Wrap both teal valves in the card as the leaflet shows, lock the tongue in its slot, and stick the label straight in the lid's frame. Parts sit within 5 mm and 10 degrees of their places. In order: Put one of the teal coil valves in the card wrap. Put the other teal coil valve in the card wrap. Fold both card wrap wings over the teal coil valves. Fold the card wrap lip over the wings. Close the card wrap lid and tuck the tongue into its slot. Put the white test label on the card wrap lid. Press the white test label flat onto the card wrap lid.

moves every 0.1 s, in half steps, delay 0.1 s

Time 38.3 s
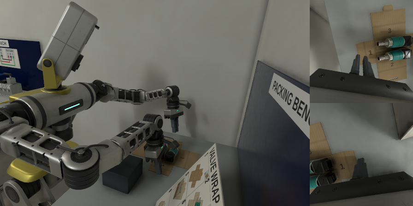C520 R514626398516598494466500406000e462578344 L537616467515597481435496424005e479588524

R500510500 L510506513508464503495
R500508500 L511506511508466503500
R500506500 L509510511508468503500
R500504500 L509522511504476502500
R500504500 L511534511502488502500
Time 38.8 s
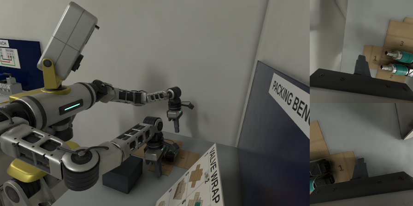C520 R514629398516598494466500406000e461579344 L540618470517598493463500407000e482590521

R500506500 L507548507
R500506500 L502552502
R500504500 L498540500
R500504500 L500524500
L500512500
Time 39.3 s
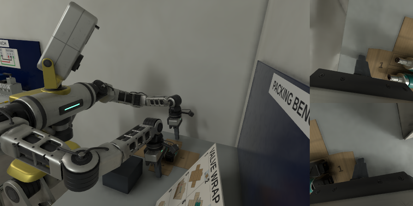C520 R514630398516598494466500406000e461579344 L541629472516599494465500406000e480592521

hold
hold
R502502504 L498504496
R503502506 L497504492
R505502511 L495502487500500500500
R505500511 L496500485
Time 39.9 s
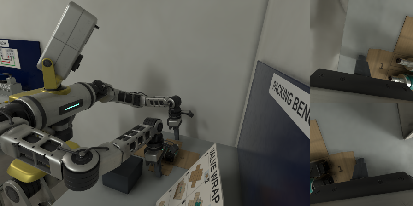C520 R515630398516598494466500406000e462579345 L541630472516598495466501406000e480593521

R503496508 L497494490
R502488504 L498488496
R502478504 L498480496
R501472506 L497474494
R503468512 L497466490
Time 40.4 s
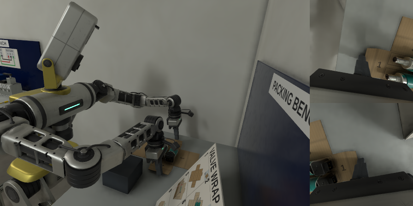C520 R515628399516598493466499406000e462578346 L541628470516599495466501406000e481593520

R504462517 L494462483
R507460523 L493462477
R509464527 L491464473e517484490
R510470531 L489470471e517478494
R511474529 L489474471498500502510e515480494
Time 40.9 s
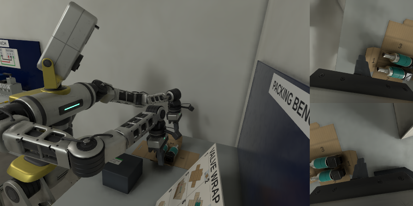C520 R517617404516598493466499406000e465572352 L539617465517598495466501406000e485589518

R505476513504494497500 L496478483492500503509e508486497
R495480491505488493500 L505480495485500504539e500492504
R486490480505488493500 L509484491483500506500
R480502480505488493500 L510492483485500504540
R479510477503488492500 L513500477487500505540
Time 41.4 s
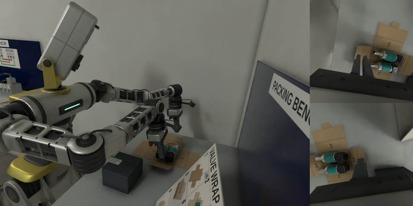C520 R516613405521598497472503404000e464571348 L539612461513598486466492406008e486587517

R481510478503488492500 L511500475487500505540
R482508480503488494500 L511500477489500505540
R484506484502490496500 L508500483492500503540
R491504491 L505500491494500501540
L502500496498500500514
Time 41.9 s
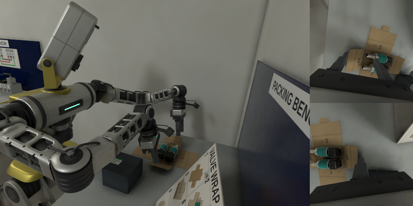C520 R511615399527596503483508402000e459574337 L542612455509597476466480408088e489589514

L500500500
hold
hold
hold
R500514500502494496500 L500514498494500501500
R500530500505488493500 L498526496487500505500
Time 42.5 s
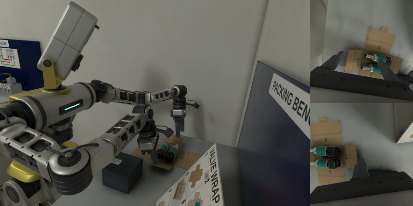C520 R511615399527596503484508402000e459574336 L542612455509596475466479408102e489589514

R500540502505486491500 L497534494483500506500
R502542504505486491500 L497536492483500506500
R503530508503490494500 L495526487487500505500
R507514513 L494512483
R508492517502494496500 L494494481
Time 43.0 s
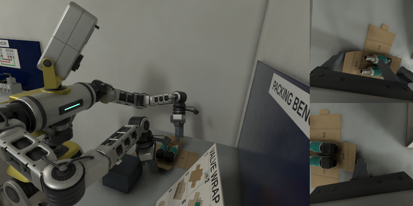C520 R511624400533594510495512401000e456580333 L541620453505593463468466412102e485592516

R508476519503488492500 L492480479
R509466525505484491500 L491470475
R512466532505484491500 L489468471
R516470538505486491500 L488472466
R517476540505488493500 L488478464500500498500
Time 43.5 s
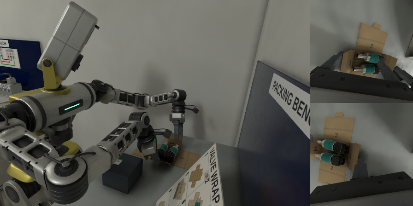C520 R514618406537591516507515401000e458578335 L539614446505593462467466412102e488592513

R516486538503490494500 L488486468498498498500
R514494536502492496500 L489492473498498498500
R512500532502494496500 L491496475
R511504527 L493498475500500498500
R511510527500498500500 L494504479504502500500
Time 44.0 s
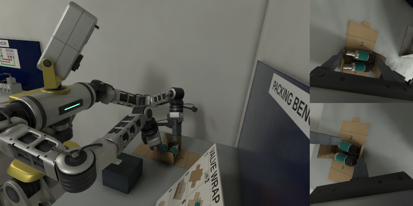C520 R518613416541588523516518403000e461577341 L536611438507592462468466412102e491592509

R509516525 L494510481509504505500
R508522519 L494518483515504506500
R507518513 L494522483522502505500e522490468
R503512506 L495528487526502501500e521482472
R502508502 L497530492531502498500e521478474
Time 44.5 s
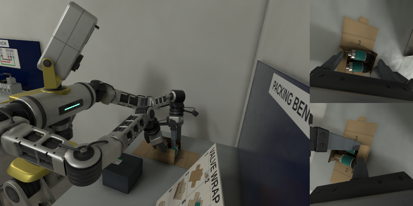C520 R520616422541588523517518403000e463578347 L534614433503597476466478408102e496590500

L500530498531500496500e519476476
L500528500527500495500e517476480
L502518500516500498500
hold
hold
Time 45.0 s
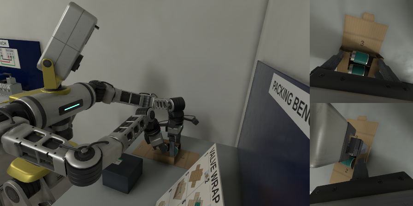C520 R520617422540588523517518403000e463578347 L534619432506600498465500406102e500586495

hold
hold
R492484499
R482470500502502502500
R464480516509510509500
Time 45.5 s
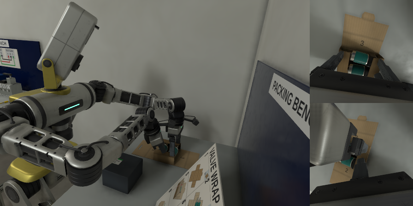C520 R519615422540588523517518403000e463577346 L533619432506600498465500406102e500586495

R446500534514516518500
R436510545517518522500 L502506504
R434512546519520522500 L503506506e499492510
R432512546519520522500 L503506508e498488514
R432514546519520522500 L503506508e499490512
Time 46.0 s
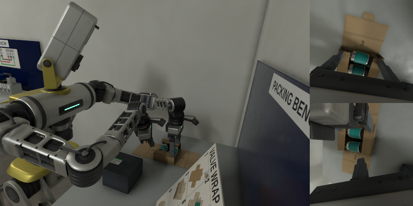C520 R503615432529590531497533406000e462583349 L534619432506600498465500406102e500584496

R434514546519518522500 L503506508
R436514547517518522500 L503506508
R445520542516518520500
R456532533514516518500
R471544521509508511500
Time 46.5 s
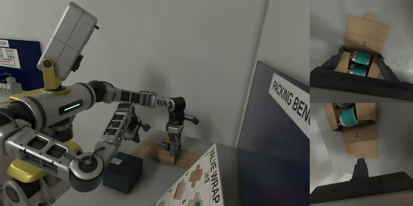C520 R487619443519589541475545414000e461590353 L534619434506600498465500406102e500583497

R487550510503502504500 L502506502500500500503
R496540503 L500506500
R502524498 L498506496
R508510497
R511504495
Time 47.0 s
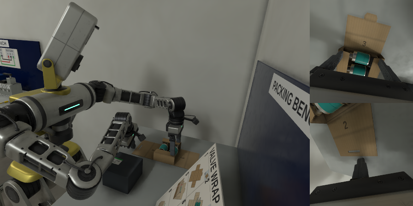C520 R483629446516588544469547417000e458597353 L534619433506600498465500406105e500583497

R508502497
R506502497
hold
hold
R506494499
R506488499
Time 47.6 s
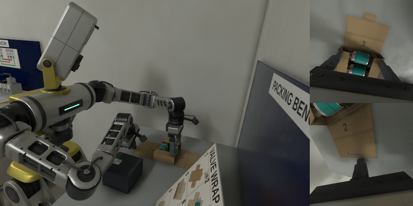C520 R484629446515588544469547417000e458597353 L534619433507600498465500406105e500583497

R506480497
R508474497
R510468497
R513462495
R519458494
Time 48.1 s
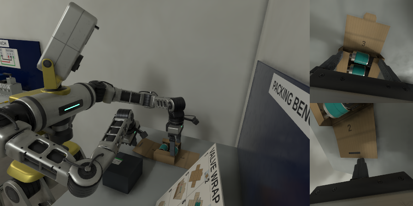C520 R485624445515588544469547417000e459594354 L534619433507600498466500406105e500583497

R523456491
R527456489
R525462491
R504476498498500498500 L500506502
R479496508498500496500
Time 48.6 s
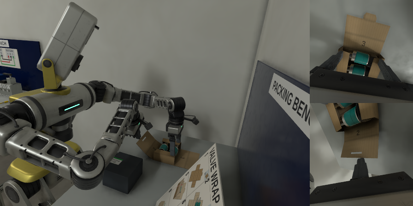C520 R490613443515588544469547417000e462588354 L534619433507600498466500406105e500583497

R466528512497498496500
R467556508497498496500
R474566497497498496500
R484562486497498496500
R491546487498498498500
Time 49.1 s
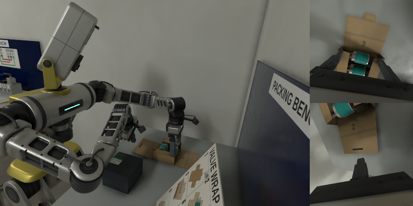C520 R483623444519589542472545415000e459594352 L534619433507600498466500406105e500583497

R495530491
R498514496
R500504498
hold
R500500500498500500500
hold
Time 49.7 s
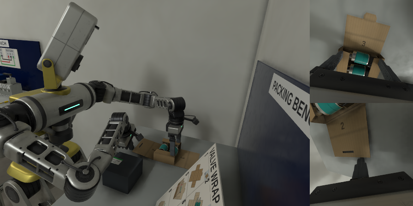C520 R481629442519589541473545415000e458596351 L534619433507600498466500406105e500583497

hold
R508502497
R517502494
R513500495
R508496497500500498500
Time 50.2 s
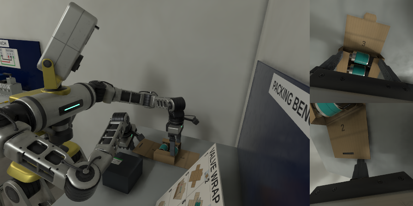C520 R483629442519589541474544414000e458595351 L534619433507600498466500406105e500583497

R510484497497498494500
R513468495491496491500
R519458492488494486500
R524454489488492484500
R530454487488492484500
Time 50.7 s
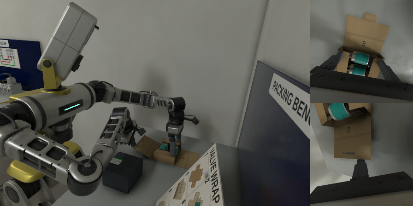C520 R485623441523590537479541411000e461590352 L534619433507600498466500406105e500583497

R534456486486492486500
R538460484486492486500
R542466485486492484500
R547472481484490482500
R549480480482488480500
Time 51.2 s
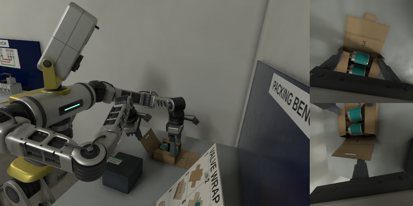C520 R494611437533590528492532406000e464579353 L534619433507600498466500406105e500583497

R545488481482488480500
R540494485482488480500
R538500486482490482500
R534502486484490482500
R532506488486490484500
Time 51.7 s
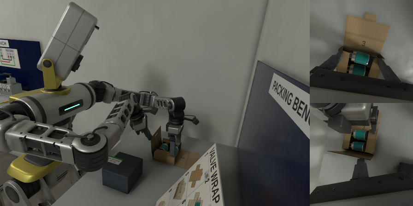C520 R506608432548587516508514401000e465571354 L534619433507600498466500406105e500583497

R532508488488492486500
R530512487488492486500
R527514489490492487500
R525518489493496493500
R523522491496498498500
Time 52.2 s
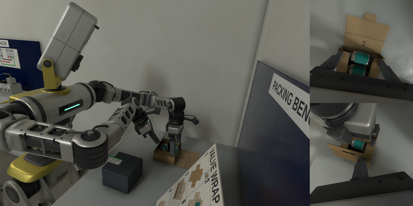C520 R514611429557581511517501401000e465571353 L534619433507600498466500406105e500583497

R519526492
R513528495
R506530499
R498530500
R496520502
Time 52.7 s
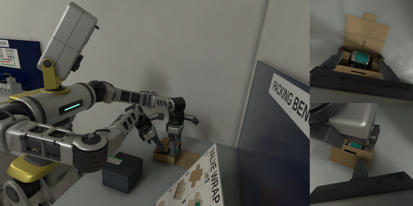C520 R518617428558581510517500402000e465573353 L534619433507600498466500406105e500583497

hold
hold
L506490499498500502500
L519474494496500503496e507482493
L545474481491502505500e513478477
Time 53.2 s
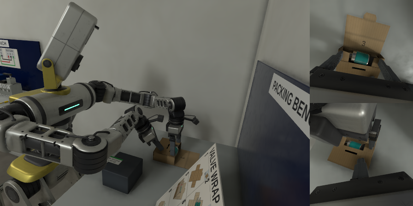C520 R518618428559580510517500402000e465574353 L535618433506600497466499406105e501582496

L568488470487502509462
L575500465485500510500
L574506467483500510460
L574510469483502510464
L574514467485502508465
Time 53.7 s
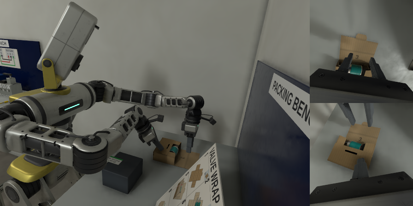C520 R518618428559580510517500402000e465574353 L551616426498599486466486407035e504579485

L562522471487500507500
L551528476487500505500
L538536484492500503500
L521546490496500502500
L510546497
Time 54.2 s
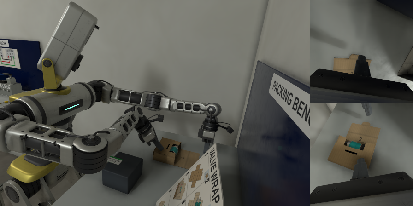C520 R518618428559580510517500402000e465574353 L566622419490596475466473410000e506574464

L504536500
L500520500
L492508503
L489502505
hold
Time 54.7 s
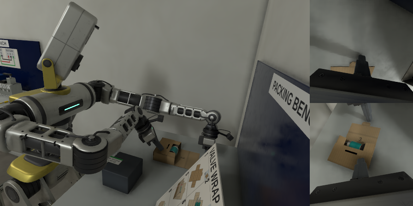C520 R518618428559580510517500402000e465574353 L566630418491596474466472410000e506577463

hold
L498500500
L498496500
L498494502
L498492502
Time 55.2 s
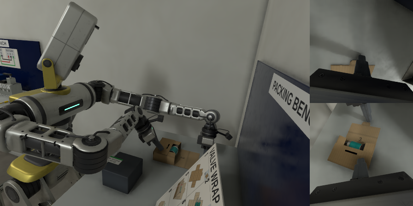C520 R518618428559580510517500402000e465574353 L565629419491596474466472410000e506578465

L496492502
L494492501
L494492503
L494494501
L506498497
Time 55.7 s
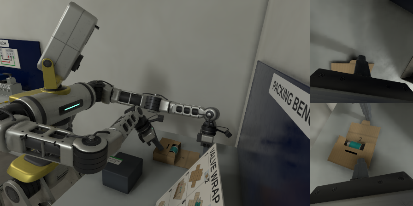C520 R517618428558580510517500402000e465574353 L565626419491596474466473410000e506578467

L517504494
L513514493
L502522498
L496516503
L491506505
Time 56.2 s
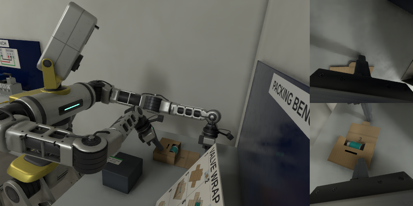C520 R517618428558580510517500402000e465574353 L566629418490596474466472410000e506576461

L492498503
L494494503
L492492503
L491492505
L485498506
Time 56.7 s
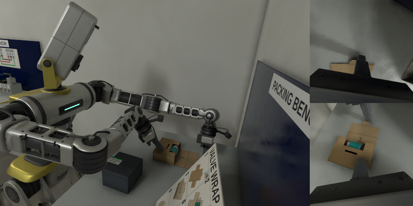C520 R517618428558581510517500402000e465574353 L565628419491596474466473410000e506578467

L479502508
L475506509
L473508509
L481508506
L494504503
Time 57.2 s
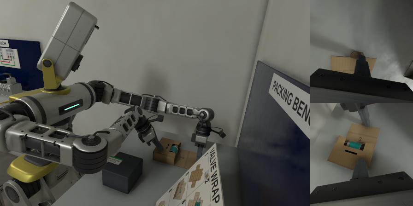C520 R517618428558580510517500402000e465574353 L558629422491596474466473410000e505583477

hold
L502500502
L509486513
L519476526
L539486541
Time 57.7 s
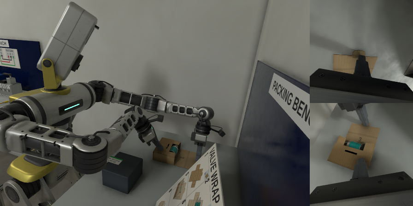C520 R517618428558580510517500402000e465574353 L559627424490596474466472410000e505582478

L553508545
L537522531
L510526513
L495518505
L489506505
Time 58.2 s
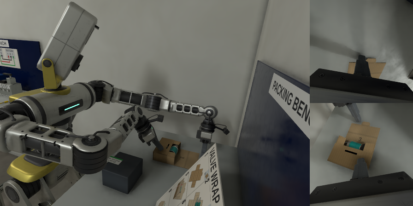C520 R517618428558580510517500402000e465574353 L567629431490596474466472410000e506578473

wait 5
L500504500
hold
hold
R500512500 L509498495
L518492488
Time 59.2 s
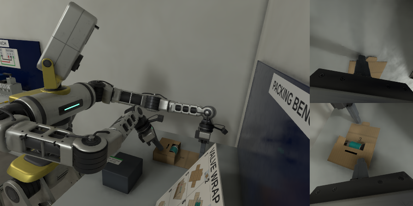C520 R517618428558580510517500402000e465574353 L565630432491596474466472410000e505580476

R500514500 L519492474
L515496461
L503502454
L491508455
L491512473
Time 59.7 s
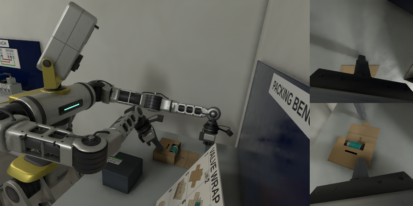C520 R517618428559580511517500402000e465574353 L568628424490596474466472410000e506575463

L493510487
L492506497
L492504501
L494504503
hold
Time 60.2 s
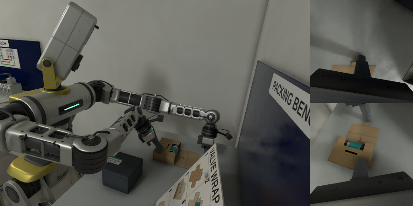C520 R517618428559580510517500402000e465574353 L566630420491596474466473410000e506578465

hold
L498502502
L496502502
L494500503
L491498505
